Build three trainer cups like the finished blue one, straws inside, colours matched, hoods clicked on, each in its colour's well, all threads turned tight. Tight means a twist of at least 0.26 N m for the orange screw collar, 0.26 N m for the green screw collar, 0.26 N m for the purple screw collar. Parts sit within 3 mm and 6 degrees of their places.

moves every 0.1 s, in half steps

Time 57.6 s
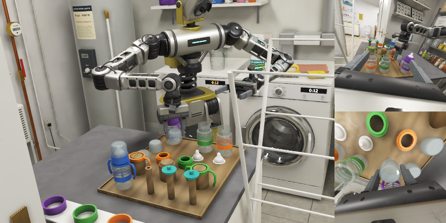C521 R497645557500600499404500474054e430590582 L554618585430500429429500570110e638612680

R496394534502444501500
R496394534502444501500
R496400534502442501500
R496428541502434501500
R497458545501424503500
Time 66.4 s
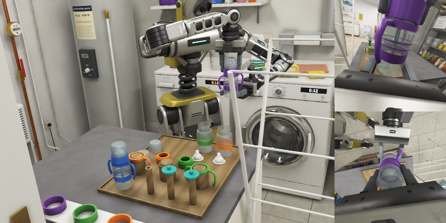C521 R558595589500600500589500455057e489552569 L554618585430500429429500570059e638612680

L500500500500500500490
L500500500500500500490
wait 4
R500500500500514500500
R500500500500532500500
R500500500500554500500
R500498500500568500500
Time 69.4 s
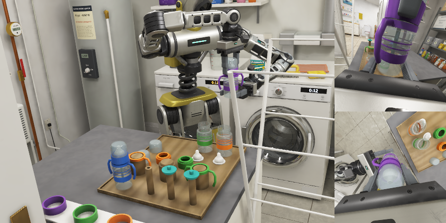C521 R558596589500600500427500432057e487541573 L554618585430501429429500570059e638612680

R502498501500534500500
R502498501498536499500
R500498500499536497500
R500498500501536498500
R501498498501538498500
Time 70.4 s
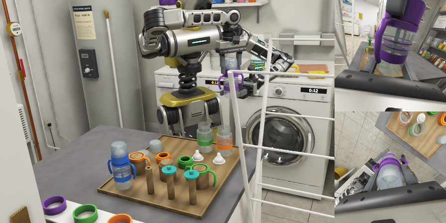C521 R558596589499600501405500469057e487539574 L554618585430501429429500570059e638611680

hold
hold
R500498500500506500500
R500498500500516500500
R500498500500524500500
R500500500500526500500
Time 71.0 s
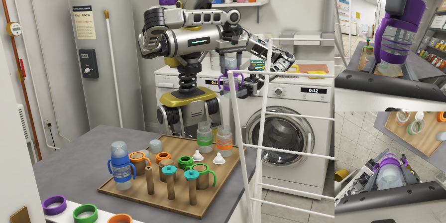C521 R558596589499600501403499476057e488538575 L553618586427501431431500573059e639610679

R500500500500518500500
R500500500500512500500
hold
R501498498500508500500
R501498498500508500500
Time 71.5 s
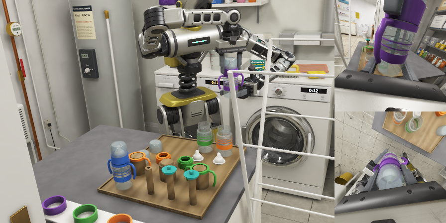C521 R558596589499600501401499483057e488538575 L553618586427501432432500573059e639610679

hold
R500500500498502499515
hold
hold
hold
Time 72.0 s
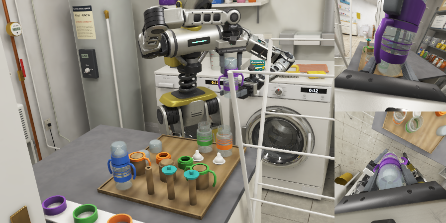C521 R558596589499600501401499483057e488538575 L554618586428501431431501572059e639610679

hold
hold
hold
hold
R499502497478496495500
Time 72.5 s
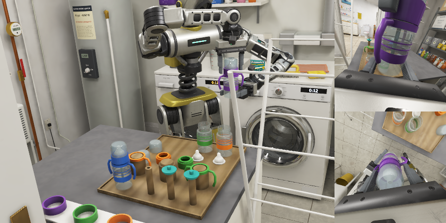C521 R558596589500600499401499484072e487537575 L554618585429501430430500571059e639611679

R500502494455492490500
R502498494439488487500
R502496494429486484500
R502494494424484481500
R503490497427484479500
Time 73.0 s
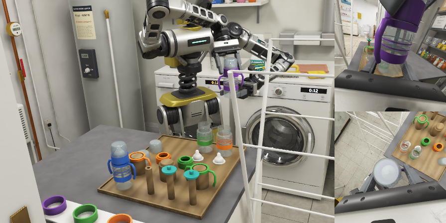C521 R558595588517580442404500472072e490525584 L554618585429501430430500571059e639611679

R503490499441488482500
R503492499454490486500
R503496499475494492500e525486527
R502498501492498498460
R500500500500500500460
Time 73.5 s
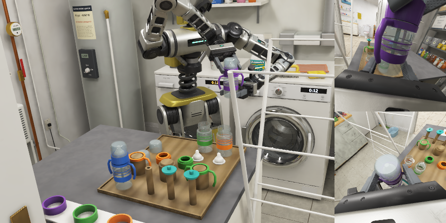C521 R558594587527559424406500466056e498519593 L554618585429501430430500571059e639611679

R500500500500500500460
R500500500500500500490
R500500500500500500490
R500500500500500500490
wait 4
L500500500500500500540
L500500500500500500540
L500500500500500500536
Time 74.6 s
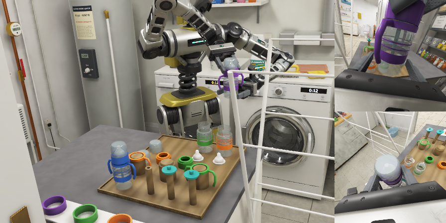C521 R558594587527559424406500466056e498519593 L554618585429501430430500571099e639611679

hold
hold
hold
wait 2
R488484492500504500500
R470472480500506500500
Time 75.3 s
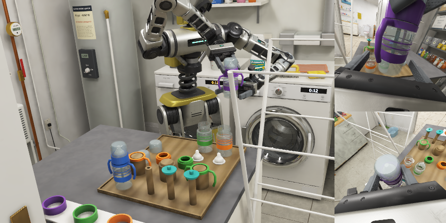C521 R558593587527559424406500467056e496519593 L554618585429501430430500571110e639611679

R442478459500512500500
R416492440500518500500e420498481
R399498429500522500500e403504481
R390498424500524500500e393512481
R386500421498526499500e387520486
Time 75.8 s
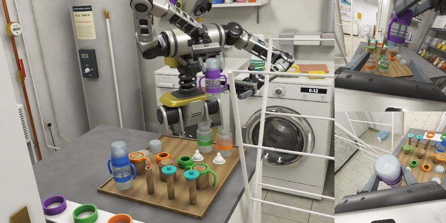C521 R535590571514559421402500482056e473519588 L554618585429501430430500571110e639611679

R386500421498526499500e385528494
R388498423499526502500e376556487
R386498423499526502500e369588483
R386500421500524500500e372604494
R386500421500524500500e385598513
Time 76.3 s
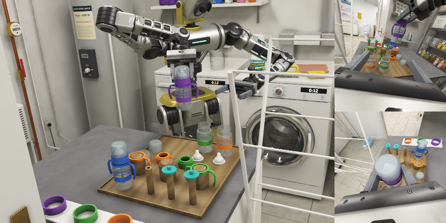C521 R505590550496559420400501505056e439537585 L554618585429501430430500571110e639611679

R386498421497526501500e405594523
R386498423497526501500e420590530
R386498423499526502500e433576534
R386498423499526502500
R388498421498522499500
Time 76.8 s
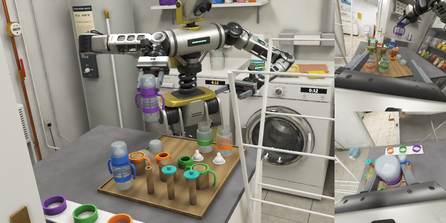C521 R474590529477559423404500528056e418559593 L554618585429501430430500571110e639611679

R388496421498518499500
R388496421499512502500
R391500420499508502500
R393508421
R396522424
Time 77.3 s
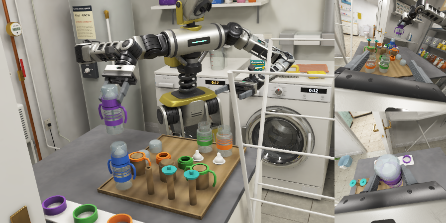C521 R445592508469560426408500538056e412568599 L554618585429501430430500571110e639611679

R403542428
R409562430
R414574434
R418576435
R417578437
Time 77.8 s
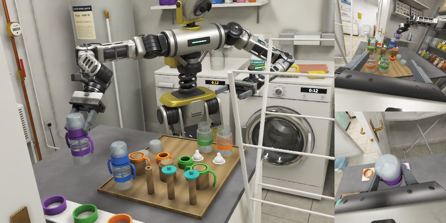C521 R420609489469559426408500539056e413570598 L554618585429501430430500571110e639611679

R419578437e531504453
R426572441e539514447
R436564449
R454546461
R471528472
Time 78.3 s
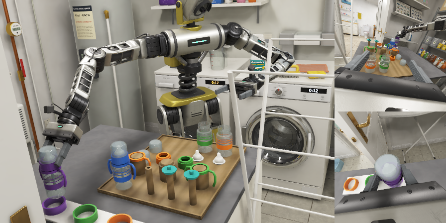C521 R401627476469559426408500538056e423573585 L554618585429501430430500571110e639611679

R488512484
hold
hold
hold
hold
hold
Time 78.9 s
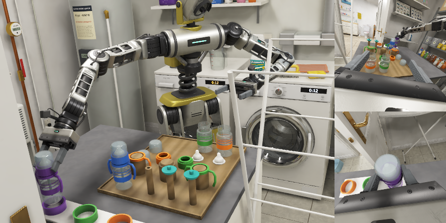C521 R399629474469559425408500538056e426574583 L554618585429501430430500571110e639611679

hold
R501500498
R501502496500498500500
R502504492
R502506494
R503510497
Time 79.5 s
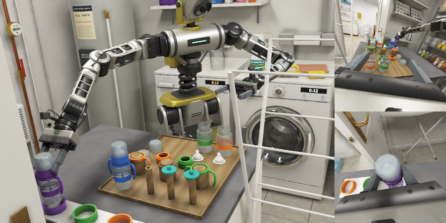C521 R399630473470559425407500537056e428575582 L554618585429501430430500571110e639611679

R500510500
R498510499
R500510500
R502510501
R500508500
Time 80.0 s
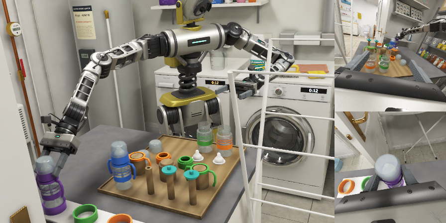C521 R399633473470559425407500538056e429577581 L554618585429501430430500571110e639611679

R500510500
R501510498
R500510500
R500510500
R500510500
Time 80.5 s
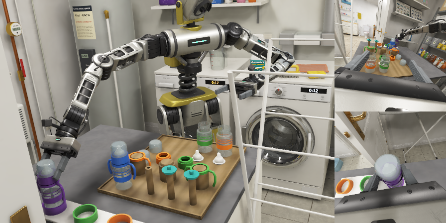C521 R399636473470559425407500538056e430578580 L554618585429501430430500571110e639611679

R500510500
R500508500
R500506500
hold
hold
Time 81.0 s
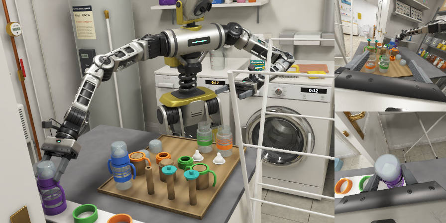C521 R399637473470558425407500538056e431579580 L554618586429501430430500571110e639611679

R500502500500500500500
hold
hold
hold
R500500500
hold
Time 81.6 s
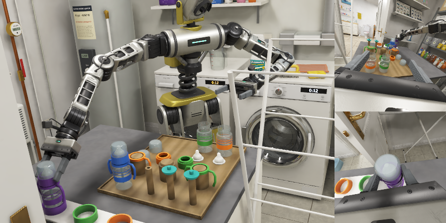C521 R399637473470558425407500538056e430579580 L554618585429501430430500571110e639611679

hold
hold
R500500500500500500515
hold
hold
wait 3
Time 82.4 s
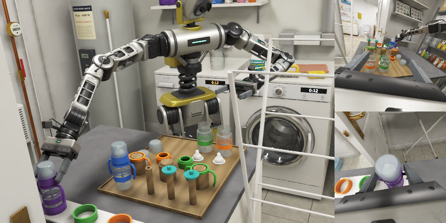C521 R399637473470558425407500538071e430579580 L554618585429501430430500571110e639611679

R500480500
R500454500
R505424504503498499500
R515410511508496496500
R549434536519488491500
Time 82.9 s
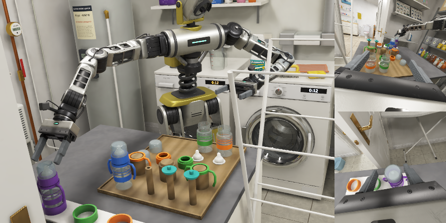C521 R402621474472562427407501536071e425572584 L554618585429501430430500571110e639611679

R584470561533480489503
R600494575541476490500
R605504579543476488500
R607508581545476489500
R606510583547474491500
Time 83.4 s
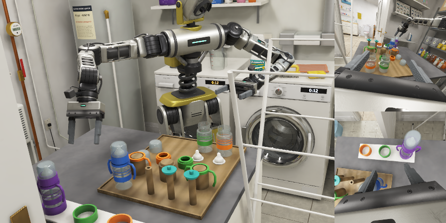C521 R429619495493587451401500515074e417569592 L554618585429501430430500571110e639611679

R604518583545474495500e509488492
R600530581543476497503e512488487
R593552577542478498500e519494481
R585570570540480500500e525498474
R573578562534482500500
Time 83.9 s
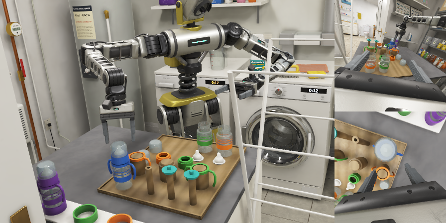C521 R453631515501599485400500493077e421567588 L554618585429501430430500571110e639611679

R561574552529486501500
R546558541523490501500
R533540529515492500500
R516520515508496500500
hold
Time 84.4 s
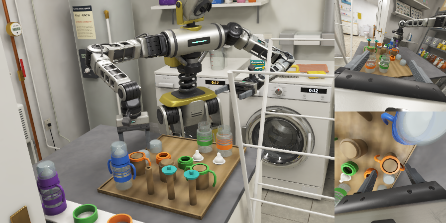C521 R462643523500600500401500486077e426569583 L554618585429501430430500571110e639611679

hold
hold
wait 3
R501516498498500499500
R501530496
R501534498
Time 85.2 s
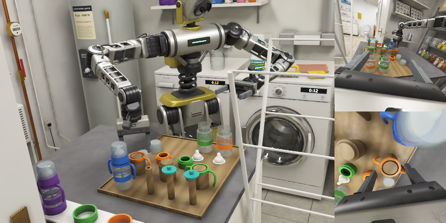C521 R462647523501600500401501486077e427570582 L554618585429501430430500571110e639611679

R501528498
R500518500
hold
hold
R500500500499500502460
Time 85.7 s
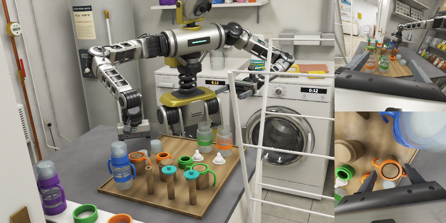C521 R462650523500600500401500486077e428571581 L554618585429501430430500571110e639611679

R500500500500500500460
R500500500500500500460
R499500502500500500490
R499500502500500500490
R500498500500500500490
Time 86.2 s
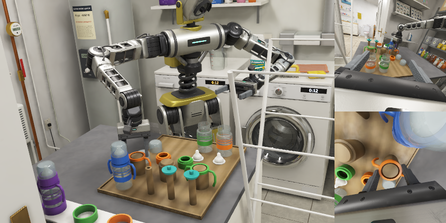C521 R462650523500600500401500486060e428571582 L554618585429501430430500571110e639611679

hold
hold
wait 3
R502476501
R506448502500498500500
R515418505500494500500
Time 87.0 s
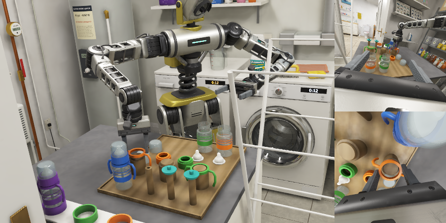C521 R463644523500600500401500486060e427569582 L554618585429501430430500571110e639611679

R527398508500492500500e496468507
R543392511500488500500e507462498
R560400516502482501500
R587430523502474501500
R608462529499468502500
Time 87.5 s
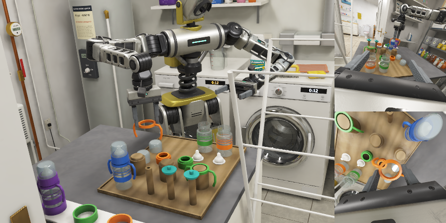C521 R477619527500600500404500471060e429561581 L554618585429501430430500571110e639611679

R620486533500466500500
R622496533500464500500
R622502533500464500500e572484464
R623500534501464498500e582478467
R622500533503464499500e585486470
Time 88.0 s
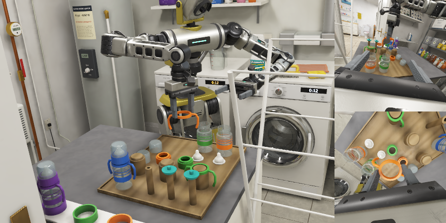C521 R510617536500600500419499441060e448556572 L554618585429501430430500571110e639611679

R622500533500464500500e590492473
R622504533500464500500e597498478
R616510532501466498500e597502484
R593540525501474498500
R562566515499482497500
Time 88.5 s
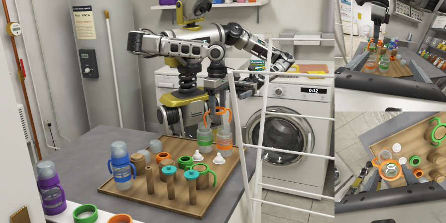C521 R540621545500600500441500419060e472556567 L554618585429501430430500571110e639611679

R529570507
R508554502
R498530499500500500500
hold
hold
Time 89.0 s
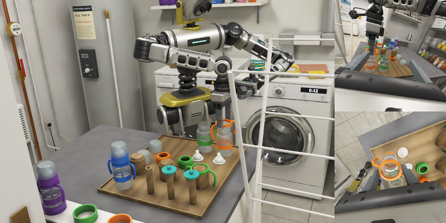C521 R544633546500600500444500417060e476562566 L554618585429501430430500571110e639611679

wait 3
R500500500
hold
hold
R500502500
R500506500
R500510500
R500512500
R501512498
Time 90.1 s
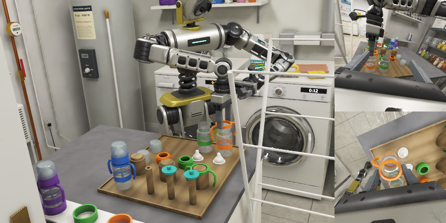C521 R544634546500600500444500417060e477563566 L554618585429501430430500571110e639611679

R501510498
R500510500
R500510500
R500512500
R500510500
